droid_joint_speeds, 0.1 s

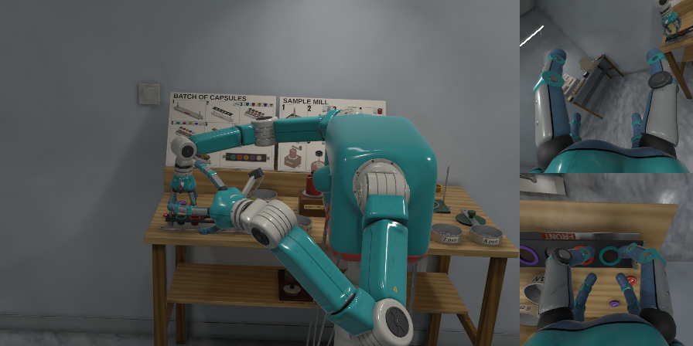R joints 67 45 -64 65 78 -84 73, 575 -309 74, 1 -3 -100, 75 -66 3, 48, tips 0 -31 123, 30 0 123, 0 31 123, -31 0 123. L joints 1 54 35 123 -72 56 -115, 417 377 384, 72 -69 -7, -69 -72 2, 126, tips 0 73 123, 73 0 123, 0 -73 123, -73 0 123. Torso joints 461. Base. Camera 251 1540 844, 4 -95 -32, -100 -5 4

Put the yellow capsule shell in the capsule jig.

[-0.29, 0.64, 0.14, 1.05, 0.07, -0.06, 0.28, 0.62, 0.000, 0.000, 0.000, 0.000, 0.000, 0.000, 0.000, 0.000, 0.000, 0.000, 0.000, 0.000, 0.00, -0.01, 0.00, -0.02, 0.01, 0.01, -0.02, 0.00, 0.000, 0.000, 0.000, 0.000, 0.000, 0.000, 0.000, 0.000, 0.000, 0.000, 0.000, 0.000, 0.000, 0.000, 0.000, 0.00]
